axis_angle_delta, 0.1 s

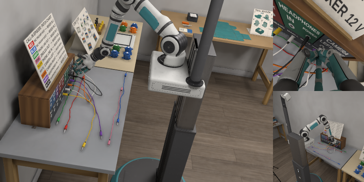R 629 -208 148, 71 0 -70, -22 -95 -22, 6, tips 0 -10 145, 10 -3 145, 5 8 145, -8 12 147, -13 -5 147. Camera 221 1493 1169, 0 -84 -55, -99 -8 13

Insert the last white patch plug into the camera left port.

position: 1.3 -0.1 0.2; rotation: -0.13 -0.98 0.15 0.9; gripper: 0.0; thumb: 0.0 0.3 -0.2; index: -0.5 0.1 -0.3; middle: -0.2 -0.4 -0.2; ring: 0.5 -0.9 -0.5; little: 0.9 0.4 -0.4
